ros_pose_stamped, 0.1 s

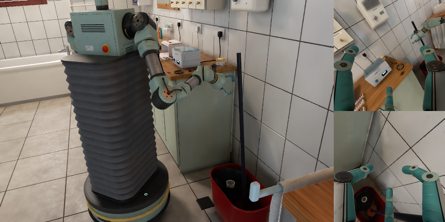R 334 -555 825, 80 -32 -51, -33 -94 8, 71, tips 0 -49 147, 36 21 146, -36 21 146. L 422 95 1068, 24 -97 -7, -97 -24 -3, 142, tips 0 82 147, 71 -41 147, -71 -41 147. Camera -1033 -907 1318, 80 44 -41, 46 -89 -6
right_pose: {position: {x: 0.3341, y: -0.5546, z: 0.8248}, orientation: {x: 0.859, y: -0.124, z: 0.482, w: 0.117}}
right_gripper: {position: 0.0712}
right_thumb: {thumb_x: 0.0000, thumb_y: -0.0487, thumb_z: 0.1466}
right_index: {index_x: 0.0356, index_y: 0.0205, index_z: 0.1458}
right_middle: {middle_x: -0.0355, middle_y: 0.0205, middle_z: 0.1458}
left_pose: {position: {x: 0.4225, y: 0.0948, z: 1.0682}, orientation: {x: 0.570, y: -0.459, z: 0.543, w: 0.412}}
left_gripper: {position: 0.1421}
left_thumb: {thumb_x: 0.0000, thumb_y: 0.0820, thumb_z: 0.1466}
left_index: {index_x: 0.0711, index_y: -0.0410, index_z: 0.1465}
left_middle: {middle_x: -0.0711, middle_y: -0.0411, middle_z: 0.1465}

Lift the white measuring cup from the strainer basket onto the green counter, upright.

right_pose: {position: {x: 0.3222, y: -0.5632, z: 0.7539}, orientation: {x: 0.890, y: -0.142, z: 0.416, w: 0.122}}
right_gripper: {position: 0.0733}
right_thumb: {thumb_x: 0.0000, thumb_y: -0.0459, thumb_z: 0.1458}
right_index: {index_x: 0.0406, index_y: 0.0235, index_z: 0.1468}
right_middle: {middle_x: -0.0405, middle_y: 0.0235, middle_z: 0.1468}
left_pose: {position: {x: 0.4225, y: 0.0945, z: 1.0682}, orientation: {x: 0.570, y: -0.459, z: 0.543, w: 0.412}}
